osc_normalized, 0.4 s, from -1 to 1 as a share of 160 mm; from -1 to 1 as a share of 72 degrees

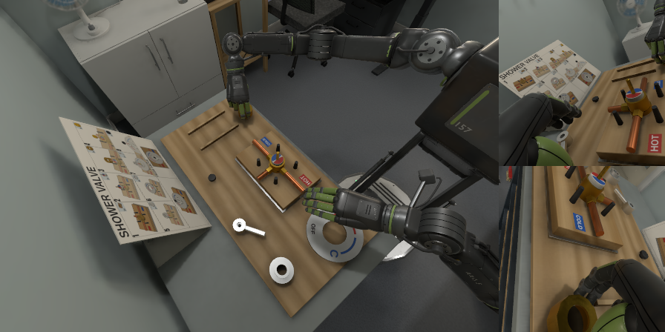R 411 -574 44, 0 0 -100, 50 87 0, 48, tips 15 14 124, 24 77 125, 6 77 126, -9 40 61, -21 39 55. L 463 -114 149, 8 -44 -89, -56 72 -41, 96, tips 15 12 123, 21 -106 124, 4 -106 125, -13 -107 122, -28 -104 102. Camera 707 -55 720, -22 -41 -88, -81 58 -7

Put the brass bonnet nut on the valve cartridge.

[0.076, 0.341, 0.471, 0.002, 0.001, 0.229, 0.29, 0.000, 0.000, 0.000, 0.000, 0.000, 0.000, 0.000, 0.000, 0.000, 0.001, -0.001, -0.019, -0.006, 0.007, -0.014, 0.000, 0.000, 0.000, 0.000, 0.000, 0.000, -1.00, 0.000, 0.000, 0.000, 0.000, 0.000, 0.000, 0.000, 0.000, 0.000, 0.000, 0.000, 0.000, 0.000, 0.000, 0.000]
